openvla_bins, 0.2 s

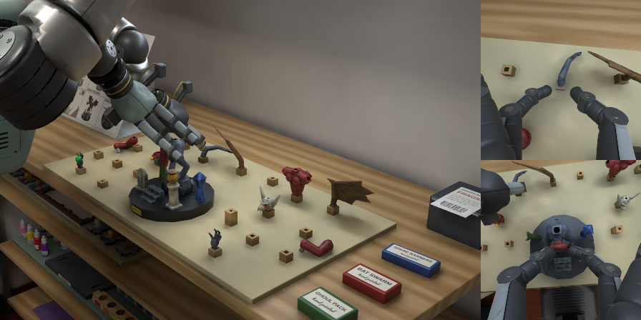R -164 -46 1323, 42 61 67, 65 31 -70, 18, tips 0 -18 145, 23 103 129, 0 18 146, -23 103 129. L -110 -41 1572, 48 54 69, 67 28 -69, 25, tips 0 22 145, 23 -101 131, 0 -20 147, -23 -103 129. Base. Camera 638, 0 -92 -39

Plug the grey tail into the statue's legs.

128 128 128 128 128 128 20 128 130 128 128 128 128 128 126 128 128 128 128 128 128 128 128 128 128 52 128 128 128 128 128 128 128 128 128 128 128 128 128 128 128
